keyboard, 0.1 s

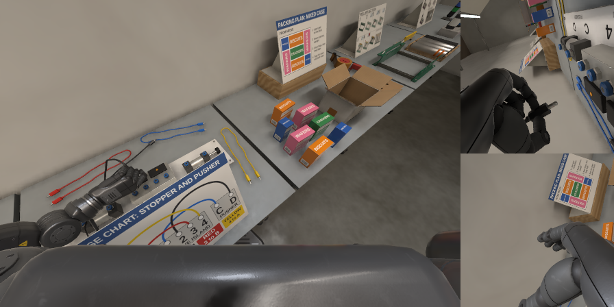R 183 -3 299, -85 7 51, 51 27 82, 96, tips 15 -12 123, 21 106 124, 4 106 125, -13 107 122, -28 104 102. L -334 482 248, -11 36 93, -98 13 -17, 2, tips 19 -34 106, 19 -57 108, 6 -45 62, -10 -43 56, -22 -42 51. Base. Head 0 56. Camera 641, 0 83 55, 100 0 0

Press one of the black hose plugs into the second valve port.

L> f8 s3 e1 j2 x2
